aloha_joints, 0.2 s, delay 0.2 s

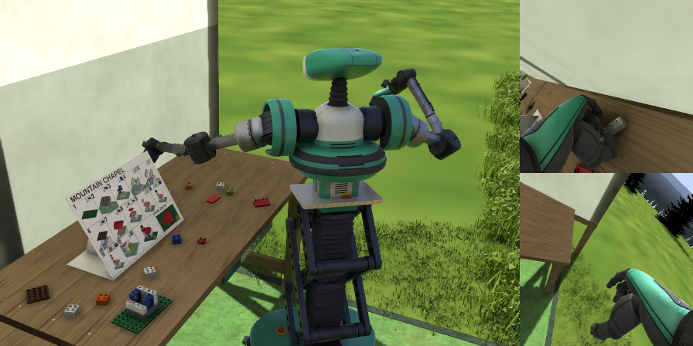R joints 23 60 13 117 75 -94 0, 441 -349 1093, 0 0 -100, 92 39 0, 49, tips 15 3 124, 15 91 125, 7 44 74, -10 40 66, -22 39 59. L joints 47 57 -43 40 33 -72 93, 427 716 796, 0 -1 -100, 28 -96 1, 12, tips 17 -28 106, 17 -66 108, 6 -43 74, -10 -40 66, -22 -39 60. Torso joints 284. Base. Camera -1522 594 1798, 88 -19 -43, -20 -98 3
[0.820, 0.998, -0.755, 0.699, 0.582, -1.264, 1.621, 0.13, 0.017, -0.028, 0.106, 0.017, -0.066, 0.108, 0.006, -0.043, 0.074, -0.010, -0.040, 0.066, -0.022, -0.039, 0.060, 0.400, 1.040, 0.229, 2.048, 1.302, -1.637, -0.002, 0.51, 0.015, 0.003, 0.124, 0.015, 0.091, 0.125, 0.007, 0.044, 0.074, -0.010, 0.040, 0.066, -0.022, 0.039, 0.059, 0.284, 0.000, 0.000, 0.000]

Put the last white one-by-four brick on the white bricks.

[0.827, 0.976, -0.759, 0.661, 0.571, -1.243, 1.618, 0.04, 0.017, -0.033, 0.106, 0.018, -0.060, 0.108, 0.006, -0.044, 0.074, -0.010, -0.040, 0.066, -0.022, -0.039, 0.060, 0.400, 1.040, 0.229, 2.048, 1.302, -1.637, -0.002, 0.51, 0.015, 0.004, 0.125, 0.015, 0.091, 0.125, 0.007, 0.044, 0.074, -0.010, 0.040, 0.066, -0.021, 0.038, 0.059, 0.284, 0.000, 0.000, 0.000]
